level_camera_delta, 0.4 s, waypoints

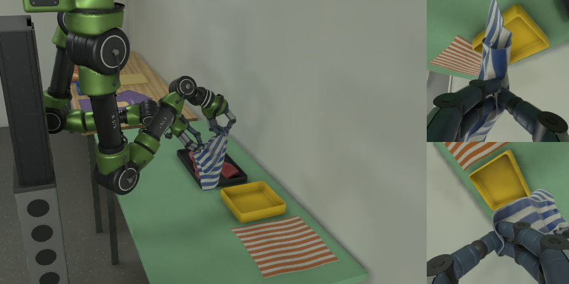R 60 638 1453, 35 87 34, -94 35 8, 0, tips 0 -5 142, 12 6 145, -12 6 145. L -29 764 1578, 72 65 -24, 42 -13 90, 0, tips 0 5 146, 12 -4 148, -12 -6 147. Base. Camera 1014, 1 43 90, 100 -3 0

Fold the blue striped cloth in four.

R501509488498491496500t500510495i500491496m500492496 L497479514515517507501t500481490i500516491m500515492 B500500500
